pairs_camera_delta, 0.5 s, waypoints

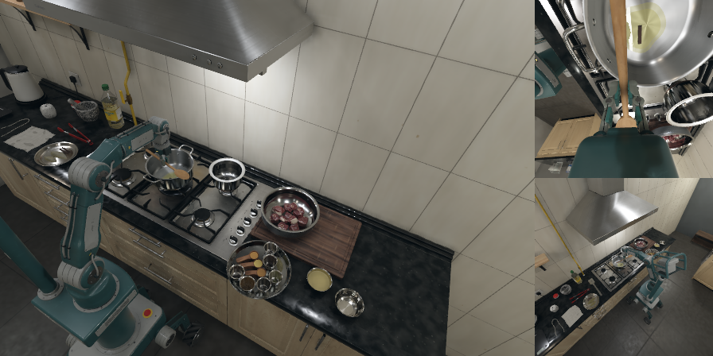R -472 -72 1375, -9 72 69, 62 -51 60, 10. Base. Camera 2038, 9 -72 -69

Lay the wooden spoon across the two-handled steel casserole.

position x=-8 y=-26 z=+78 rotation rx=+1.1 ry=-8.1 rz=-8.3 grip=-10 | base forward=+0 left=+0 turn_left=+0.0
